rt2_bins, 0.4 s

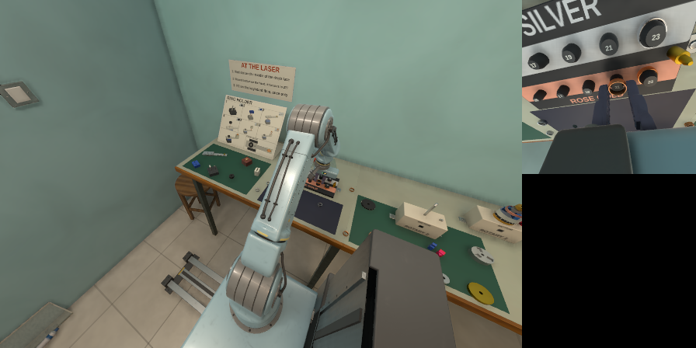R 36 -560 41, 1 1 -100, -100 1 -1, 23. Base. Camera -20 112 647, 36 -64 -68, -87 -49 0

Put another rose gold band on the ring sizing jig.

0 128 128 117 128 128 128 255 128 128 128
